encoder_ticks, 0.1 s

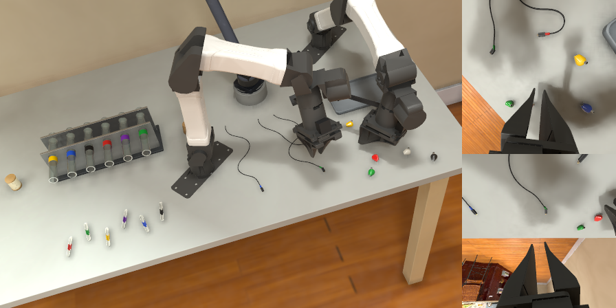R joints 34 4 105 60 112 55, 338 -149 100, 36 -21 -91, 41 91 -5, 20. L joints 35 49 56 72 76 36, 390 -8 36, -10 -22 -97, -2 98 -22, 15. Camera 829 -808 1126, -50 40 -77, 76 62 -17
2435,2098,3239,2727,3325,2677,20,2443,2611,2682,2872,2916,2455,15

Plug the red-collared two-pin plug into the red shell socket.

2586,2145,3223,2772,3428,2934,20,2388,2578,2781,2793,2765,2381,15
